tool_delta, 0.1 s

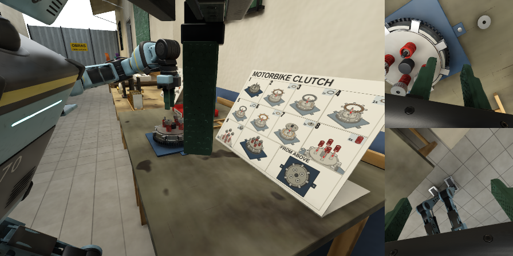R -4 54 60, 0 100 0, -14 0 -99, 110. L -90 184 719, 0 100 0, 29 0 96, 34. Base. Camera 307, 0 36 93, 100 -1 0

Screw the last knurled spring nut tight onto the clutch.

R500500500 L533533505500501487500 B500500500
